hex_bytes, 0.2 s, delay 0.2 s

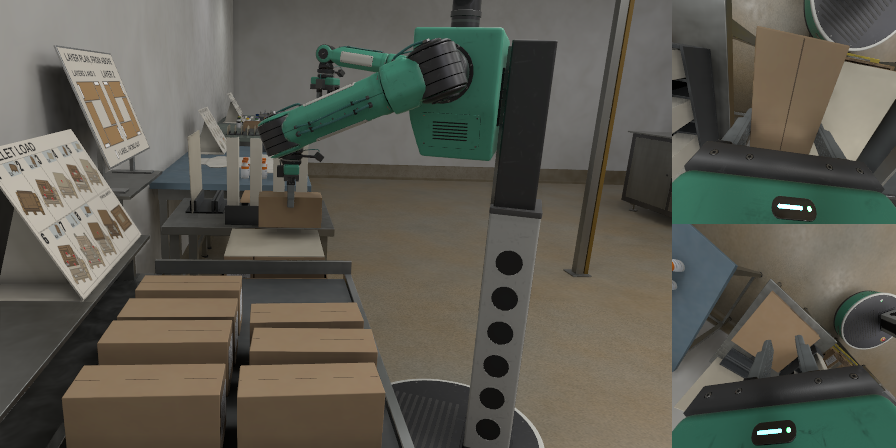R -45 109 2199, -2 100 -1, 85 1 -53, 33. L -131 379 1697, 0 100 0, 10 0 -100, 80. Base. Camera 1267, 1 26 97, 100 -4 0

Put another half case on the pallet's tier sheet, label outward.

800800800800800800B337F580F84E80B7E37E4657800800800
